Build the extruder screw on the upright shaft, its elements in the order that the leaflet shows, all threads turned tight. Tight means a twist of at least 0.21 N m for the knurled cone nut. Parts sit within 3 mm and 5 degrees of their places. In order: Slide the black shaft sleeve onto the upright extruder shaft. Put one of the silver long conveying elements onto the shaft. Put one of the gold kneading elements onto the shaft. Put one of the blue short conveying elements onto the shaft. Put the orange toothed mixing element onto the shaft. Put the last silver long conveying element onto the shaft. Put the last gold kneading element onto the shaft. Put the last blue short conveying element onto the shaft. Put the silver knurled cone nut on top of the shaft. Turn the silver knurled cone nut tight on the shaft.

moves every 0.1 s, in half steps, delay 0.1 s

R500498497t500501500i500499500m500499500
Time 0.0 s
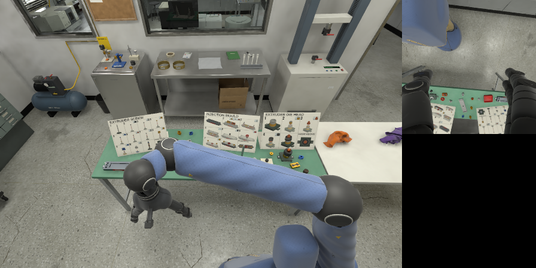C548 R458666307500600500400500501152t500408677i515590678m485590678e576618298

Rt500509500i500491500m500491500
Rt500512500i500488500m500488500
R500496497t500511499i500489499m500489499
Rt500508499i500490499m500490499
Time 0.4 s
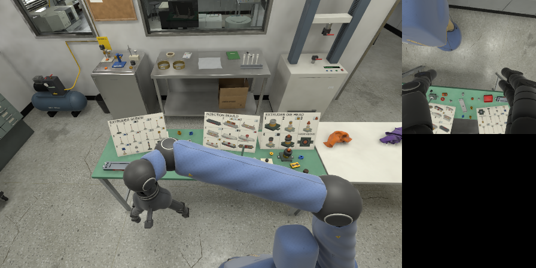C548 R458665307501600499400501501138t500419677i515579679m485579679e576618298

Rt500506500i500489500m500489500
Rt500506500i500488500m500488500
Rt500506500i500488500m500488500
Rt500507500i500488500m500488500
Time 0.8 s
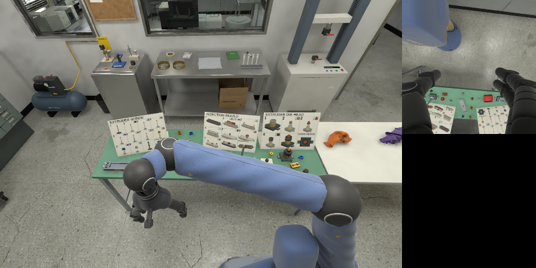C548 R458665307501600499400501501116t500427677i515566678m485566678e576618298

Rt500508500i500488500m500488500
R502498496t500509500i500488500m500488500
Rt500509500i500488500m500488500
Rt500509500i500488500m500488500
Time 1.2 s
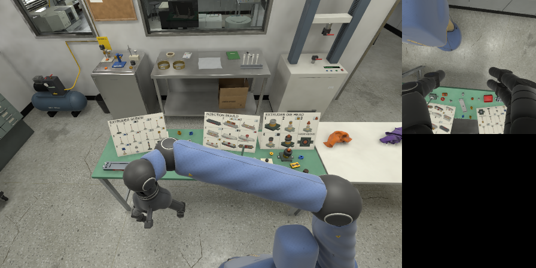C548 R458665307501600499400501501091t500437677i515551678m485551678e576618298

R502498496t500510500i500488500m500488500
Rt500510500i500488500m500488500
Rt500511500i500489500m500489500
R500498497t500512500i500495500m500495500
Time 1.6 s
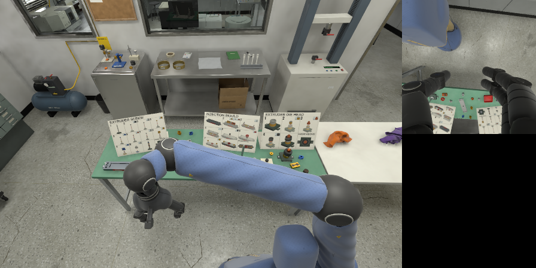C548 R458665307500600499400501501065t500449677i515537678m485537678e576618298

Rt500512500i500496500m500496500
Rt500512500 B501502499
Rt500503499i500496499m500496499 B502507498
Rt500512496i500488497m500488497 B505514496
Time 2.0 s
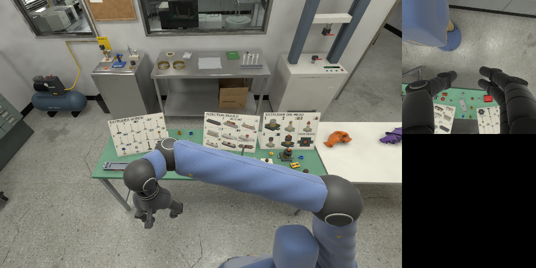C548 R458665307500600499400500501045t500464677i515531678m485531678e576618298

Rt500504500i500498500m500498500 B508522495
Rt500513497i500493498m500493498 B510529493
Rt500498502i500506502m500506502 B513536490
B515542488
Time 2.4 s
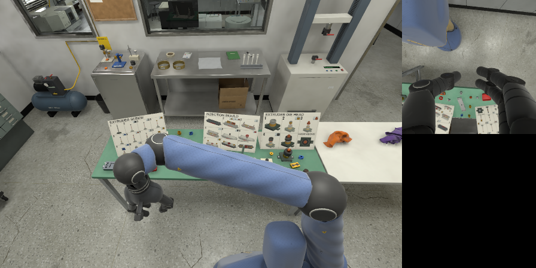C548 R449665313500600499400500503028t500473674i515524676m485524676e568618301

B517548487
B519553486
Ri500501500m500501500 B521558485
B522562484
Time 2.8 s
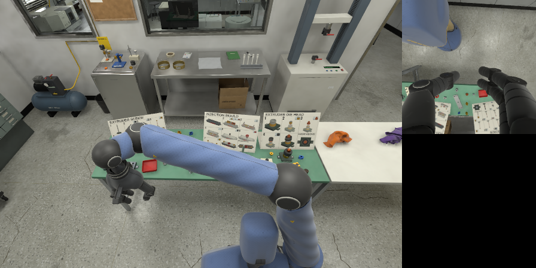C548 R431665325500600499400500506040t500468677i515530678m485530678e551618308

B523564483
B525567482
B525569482
B525570482
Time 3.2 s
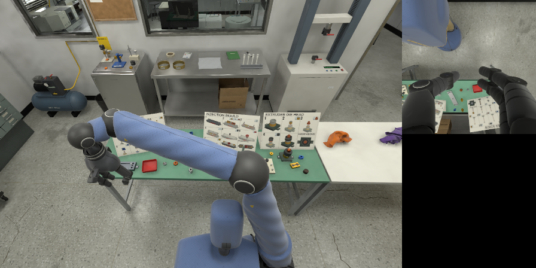C548 R407665342500600499401500512040t500468677i515530678m485530678e526618319

B525569482
B525568482
B525567482
B524565483
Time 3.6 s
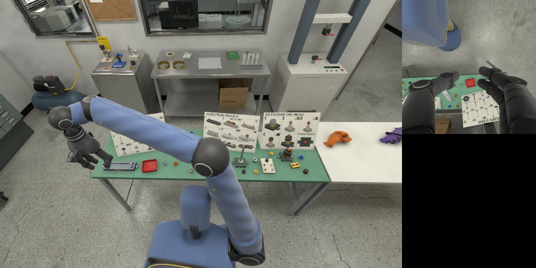C548 R382665362500600499401501517040t500468677i515530678m485530678e501618332

B523562484
B521557485
B519553486
B517548487
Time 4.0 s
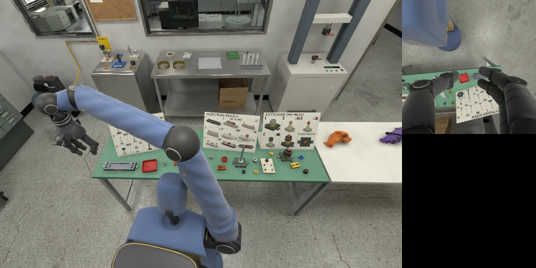C548 R362665380501600499402501521040t500468677i515530678m485530678e479618345

B515542489
B513536490
B510529492
B508522494
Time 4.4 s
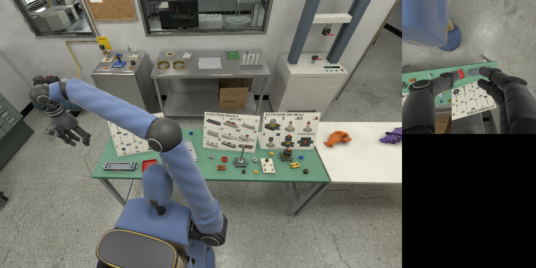C548 R350665393501600499403501525040t500468677i515531678m485531678e464618355

B505515496
B503508498
hold
hold
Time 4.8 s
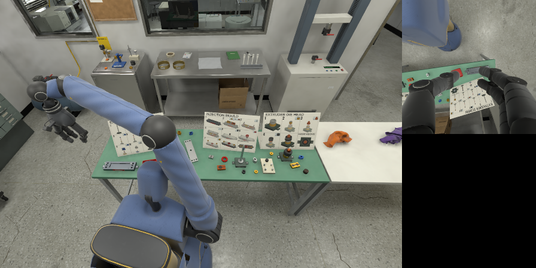C548 R345665397501600499403501525040t500468677i515531678m485531678e458618359

hold
hold
hold
R500496497
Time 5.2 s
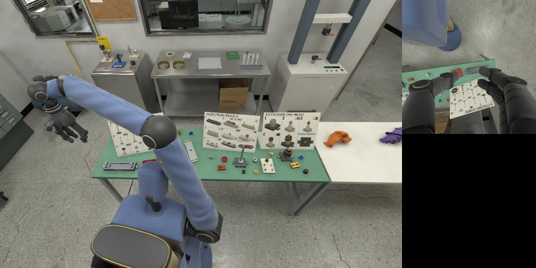C548 R346665397500600499403501525040t500468677i515531678m485531678e458618359

R500488497e501490502
R500480497e500480500
R500472497e500472500
R500466497e500466500
